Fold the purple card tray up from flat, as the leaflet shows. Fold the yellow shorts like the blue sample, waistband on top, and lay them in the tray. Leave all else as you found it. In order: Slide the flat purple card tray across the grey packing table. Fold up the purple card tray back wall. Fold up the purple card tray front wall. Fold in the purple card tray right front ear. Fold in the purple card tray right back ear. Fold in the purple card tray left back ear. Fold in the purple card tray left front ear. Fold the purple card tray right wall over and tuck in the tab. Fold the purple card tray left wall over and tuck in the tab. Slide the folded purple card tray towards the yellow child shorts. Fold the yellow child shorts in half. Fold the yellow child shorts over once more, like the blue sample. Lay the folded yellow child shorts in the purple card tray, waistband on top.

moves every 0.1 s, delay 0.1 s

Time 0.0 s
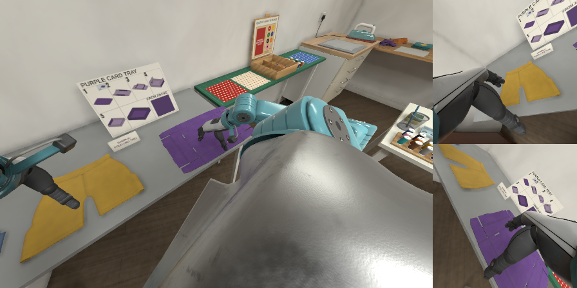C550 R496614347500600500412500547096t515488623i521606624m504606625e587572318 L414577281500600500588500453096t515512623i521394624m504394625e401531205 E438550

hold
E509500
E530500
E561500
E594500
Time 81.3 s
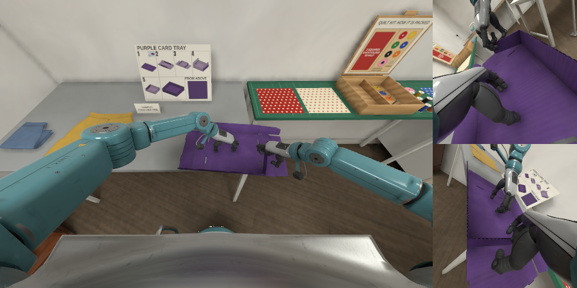C555 R555638327492599509432488572027t517518606i516576607m506544574e622575254 L510647344501600501400501492064t515493624i521414625m504413625e437573300 E500555

R505481500
R505483504499502499500
R506490514497507498500
R507496523495512498500 Lt503494500m500502501
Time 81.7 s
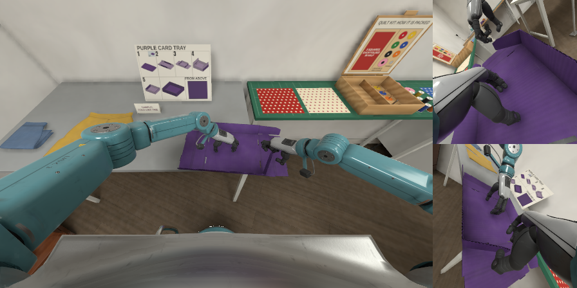C555 R557631327493599509433489573027t517518606i516576607m506544574e624572254 L510647344500600501400500492064t515493624i521414625m504413625e437573300 E500555

R508499528495514497500
R509499528495515497500
R509499527495515497500
R508500527495514497500
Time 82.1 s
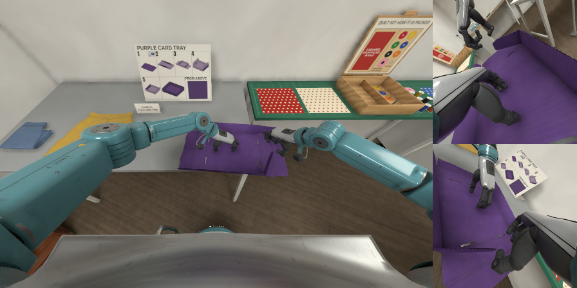C555 R561630339498600501451498587027t517518606i516576607m506544574e618576262 L510647344501600501400501492064t515493624i521414625m504413625e437573300 E500555

R508500528495514497500 Lm499503500
R510501529495514497500
R512503532494514497500
R514506535492513497500e479498529
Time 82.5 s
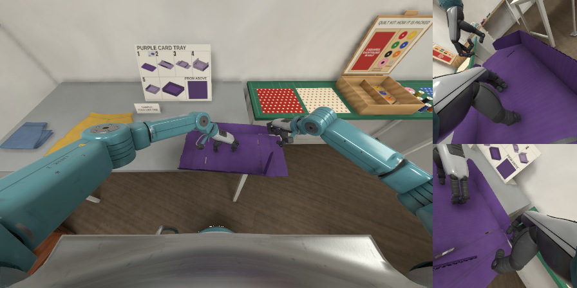C555 R564630349501600495467505594027t517518606i516576607m506544574e613578269 L510647344501600501400501492064t515493624i521414625m504414625e437573300 E500555

R514507536492512498500
R515507536492512498500
R515508535492513498500
R512510530493511498500 Lt503493500
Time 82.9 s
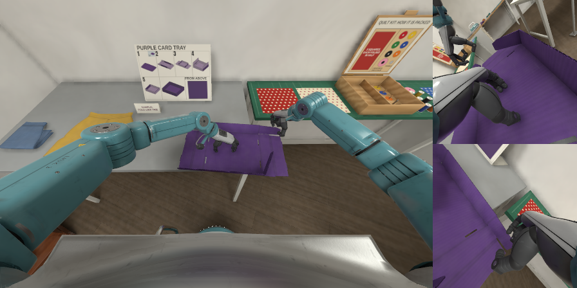C555 R570632363501598482486518597027t517518606i516576607m506544574e602577282 L510647344501600501400501492064t515493624i521414625m504414625e437573300 E500555

R507515516
R502519505
R501521500
R500521501 Lm500503500
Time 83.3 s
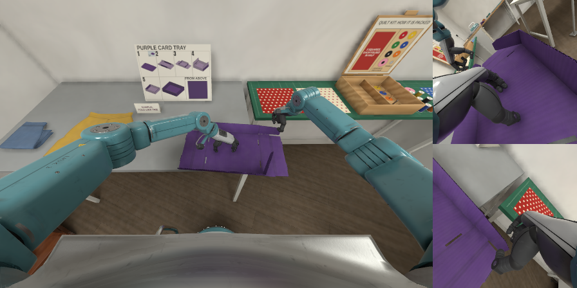C555 R574637370501597475496525597027t517518606i516576607m506544574e593575289 L510647344501600501400501492064t515493624i521414625m504414625e437573300 E500555

R500521501 Lm501503501
R500517498
R500507492 Lt503493501
R499500486500501500500
